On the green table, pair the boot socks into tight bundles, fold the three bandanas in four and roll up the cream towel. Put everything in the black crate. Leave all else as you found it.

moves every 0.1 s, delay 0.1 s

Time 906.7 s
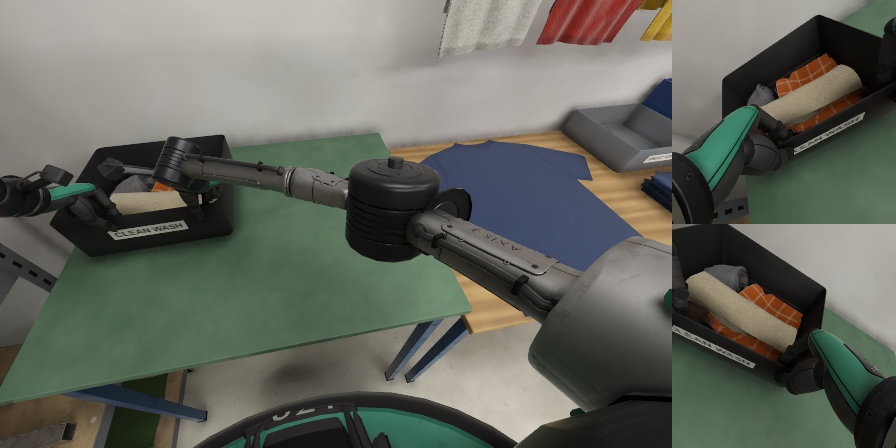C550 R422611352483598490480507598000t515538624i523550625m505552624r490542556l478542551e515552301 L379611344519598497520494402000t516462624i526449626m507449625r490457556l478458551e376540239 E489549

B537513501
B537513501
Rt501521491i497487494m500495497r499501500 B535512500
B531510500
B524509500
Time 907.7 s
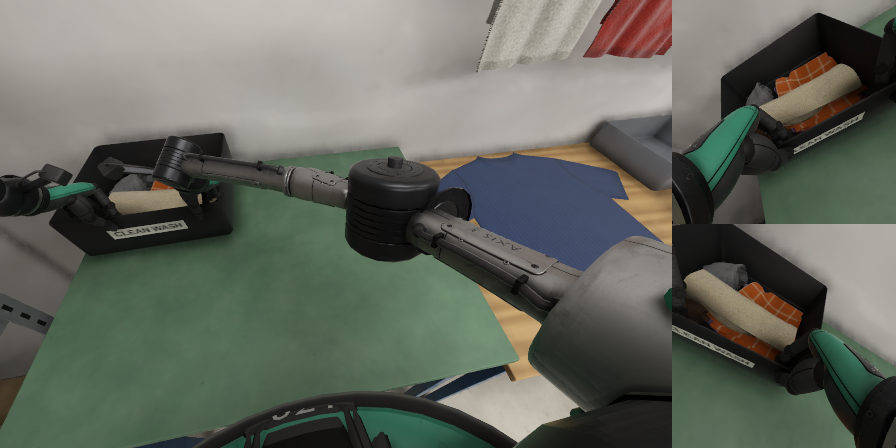C550 R423611352484598489480508598000t516538624i527549625m505551623r489543556l478542551e515552301 L380611343520598497520493402000t516461624i525449626m507449625r490457556l478458551e375539239 E489549

hold
hold
Ri502487495m500495498
hold
hold
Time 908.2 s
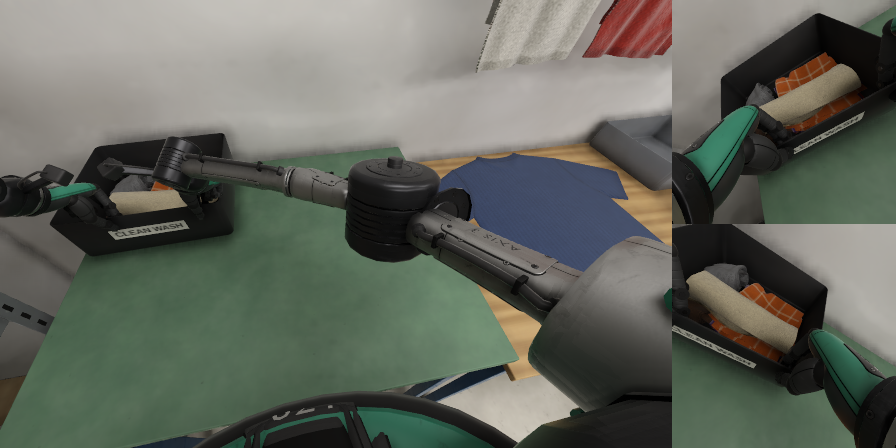C550 R422611352484598489480507598000t514538624i520551626m506552624r489543556l478542551e515552301 L380611343520598497519493402000t516461624i525449626m507449625r490457556l478458551e375540239 E489549

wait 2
Rt500513496i499492497m500497499 Lt501488495i497506497m499506497
R500499499t500502500i500499500m500499500 Lt500498500i500501500m500501500
Rt500499500i499501500m500501500 Lt500501500i500499500m500499500
Rt500499500i499502500m500502500 Lt500501500i501499500m500498500
Rt500499499i500505501m500502499 Lt500501499i501496500m500498499
Rt500499499i500505500m500503500 Lt500501500i501495500m500497500
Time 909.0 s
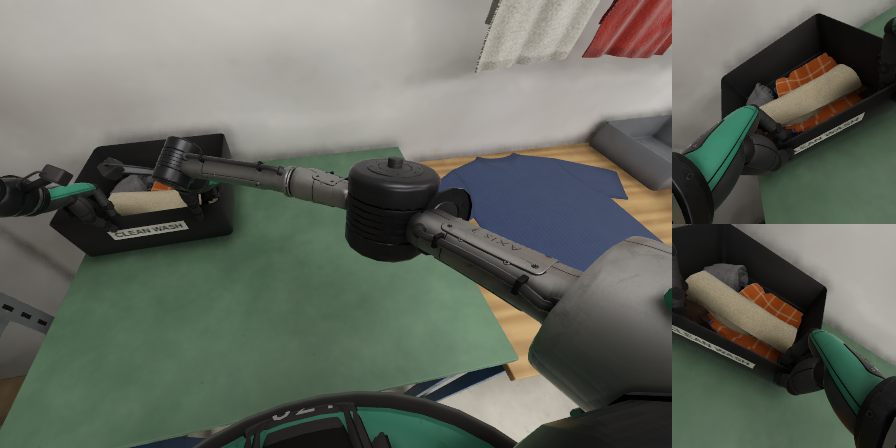C550 R422611352484598489480507598001t515535625i522551626m506553624r489543556l478542551e515552301 L380611343519598497520493402001t516464624i525449626m508447626r490457556l478458551e375540239 E489549

R501500500t500494499i500512499m500508500r500499502l501499502 Lt500507500i501487500m500491500r500501502l500501502
Rt500487500i501521498m500514502r500498504l500499503 Lt500514500i500481498m499486500r500503504l500501503
Rt500484500i501522497m500518501r500498507l500498503 Lt500517500i499480498m499483500r500502507l501502506
Rt500483501i501520500m500519501l501498505 Lt499517500i499482499m499483500l501501504
Rt500483500i501516501m500518500 L500500500t499517500i499484500m500483500r500500504l500500503
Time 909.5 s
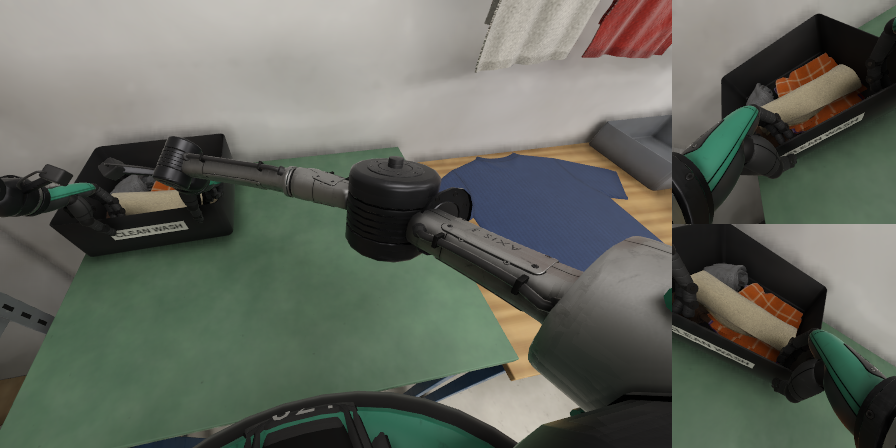C550 R423611352484598489480507598030t515524624i523569624m506567625r490541560l478541553e515552301 L380611343520598497519493402030t516477624i525431625m507433625r490460560l478460554e375540239 E489549

Rt500482500i500516501m500518500r500500502l500500503 Lt500517500i499484500m500483500l500500502
Rt500482500i500516500m500518500r500500502l500500502 Lt500518500i499483500m500482500r500500502
Rt500482499i500517500m500518500 Lt500518499i500483500m500482500r500500502
Rt500486498i500514499m500515500 Lt500514498i500484499m500483500l501500501
Rr500499501l501500501
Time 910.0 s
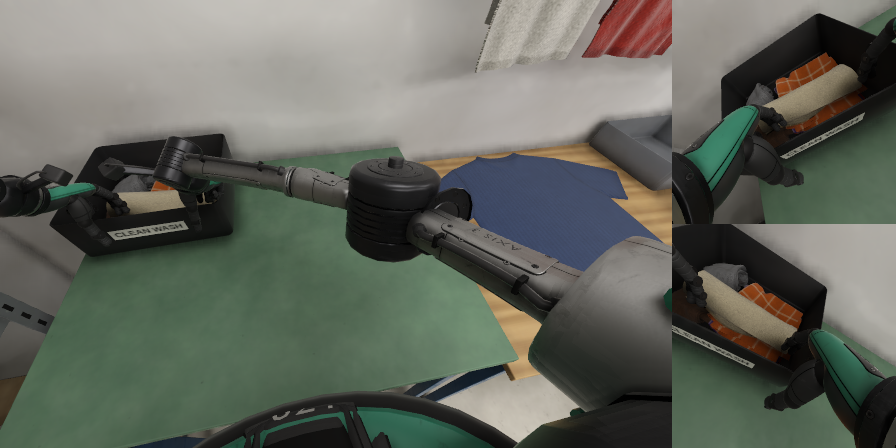C550 R423611352484598489480507598086t515496625i524597626m506597626r490541565l478539558e515552301 L380611343520598497519493402085t515504625i524404625m507405626r490459565l478460558e375540239 E489549

Ri500504499
Ll500501501
Rm500501500
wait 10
R500499500 L500499500
R500498500 L500498500
R500496500 L500496500
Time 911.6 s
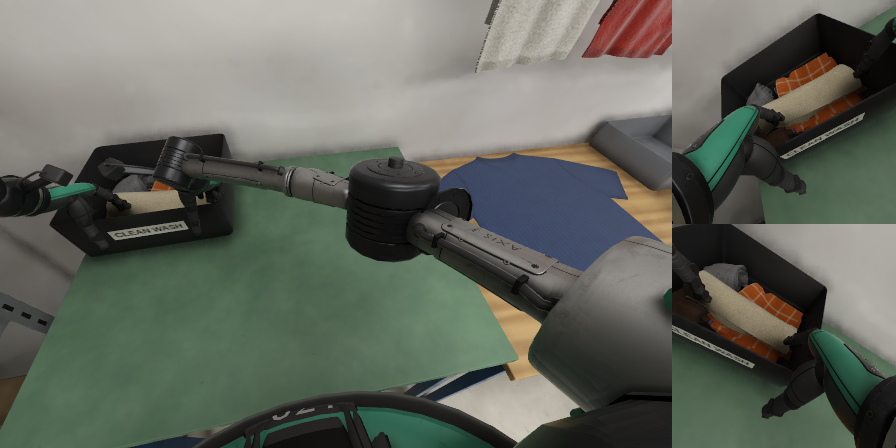C550 R423611352484598489480507598096t515488623i524606624m506606625r490540566l479539559e515552301 L380611343520598497519493402096t515512623i524394624m507394625r490460566l478461560e375540239 E489549

R500494500e501494503 L501494500
R500492500e502491504 L501492500
R500489500e502491504 L500490499
R500487499 L500487499
R500485499 L500485499
